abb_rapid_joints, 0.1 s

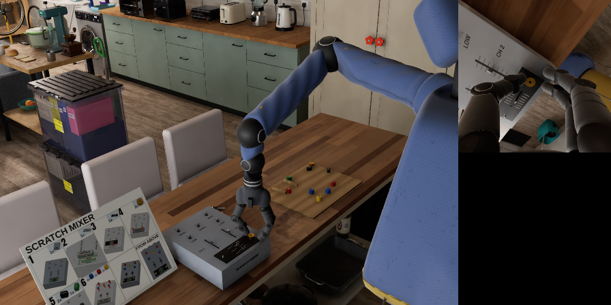R joints 97 19 -112 113 -69 -2 -25, 631 16 107, 0 1 -100, -88 -47 -1, 30, tips 0 -27 176, 15 25 178, -15 25 178. Torso joints 875. Base. Camera -265 1044 1087, 62 -64 -45, -73 -68 -5
MoveAbsJ [97.3,18.8,-112.1,113.2,-69.0,-1.8,-25.1], vmax, fine, tool0;
g_MoveTo 30.2;
Set_thumb [0.0,-27.4,176.4];
Set_index [15.2,25.3,178.3];
Set_middle [-15.2,25.3,177.8];
Set_torso [875.0];
Set_base [0.0,0.0,0.0];

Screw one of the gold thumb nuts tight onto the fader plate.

MoveAbsJ [97.3,20.5,-112.4,115.4,-68.9,-2.6,-24.7], vmax, fine, tool0;
g_MoveTo 30.4;
Set_thumb [0.0,-27.4,176.8];
Set_index [15.2,25.4,178.2];
Set_middle [-15.2,25.4,177.7];
Set_torso [877.5];
Set_base [0.0,0.1,0.0];
